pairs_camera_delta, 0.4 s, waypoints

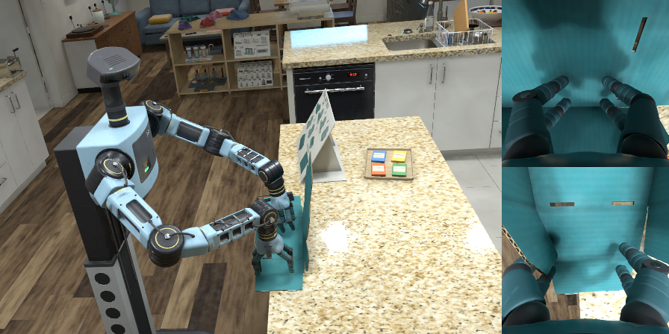R 75 318 1584, 17 82 55, 98 -10 -15, 97, tips 18 -60 131, 19 53 131, -19 55 131, -19 -53 131. L 135 204 1804, 30 85 43, 10 -48 87, 44, tips 19 30 131, 19 -30 131, -19 -30 131, -19 30 131. Base. Camera 1969, -10 -88 -46

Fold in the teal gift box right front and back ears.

R: position x=+27 y=-11 z=+20 rotation rx=-0.1 ry=+1.1 rz=+1.2 grip=-7 thumb thumb_x=+0 thumb_y=+0 thumb_z=+0 index index_x=+0 index_y=-8 index_z=+0 middle middle_x=+0 middle_y=-6 middle_z=+0 ring ring_x=+0 ring_y=+8 ring_z=+0 | L: position x=+2 y=+10 z=+6 rotation rx=-0.2 ry=+0.1 rz=-0.4 grip=+5 thumb thumb_x=+0 thumb_y=+1 thumb_z=+0 index index_x=+0 index_y=-5 index_z=+1 middle middle_x=+0 middle_y=+0 middle_z=+0 ring ring_x=+0 ring_y=+0 ring_z=+1 | base forward=+0 left=+0 turn_left=+0.0
